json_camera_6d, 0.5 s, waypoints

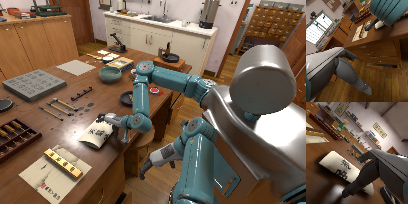R -226 128 729, -49 54 69, -73 -68 1, 96, tips 16 -14 122, 21 105 124, 4 107 125. L 19 243 533, -9 79 61, 95 -11 28, 96, tips 15 12 123, 21 -106 124, 4 -106 125. Camera 607, 9 -79 -61
{"right": {"position": [-0.226, 0.128, 0.729], "rotation": [-0.472, 0.502, -0.724, -0.734, -0.679, 0.008], "gripper": 0.096, "thumb": [0.016, -0.014, 0.122], "index": [0.021, 0.105, 0.124], "middle": [0.004, 0.107, 0.125]}, "left": {"position": [0.019, 0.243, 0.533], "rotation": [-0.291, -0.605, 0.741, 0.953, -0.111, 0.283], "gripper": 0.096, "thumb": [0.015, 0.012, 0.123], "index": [0.021, -0.106, 0.124], "middle": [0.004, -0.106, 0.125]}}

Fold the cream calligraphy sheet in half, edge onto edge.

{"right": {"position": [-0.207, 0.128, 0.717], "rotation": [-0.467, 0.510, -0.722, -0.832, -0.529, 0.165], "gripper": 0.096, "thumb": [0.015, -0.013, 0.122], "index": [0.021, 0.105, 0.124], "middle": [0.004, 0.107, 0.125]}, "left": {"position": [0.019, 0.242, 0.533], "rotation": [-0.290, -0.605, 0.741, 0.953, -0.111, 0.283], "gripper": 0.096, "thumb": [0.015, 0.012, 0.123], "index": [0.021, -0.106, 0.124], "middle": [0.004, -0.106, 0.125]}}
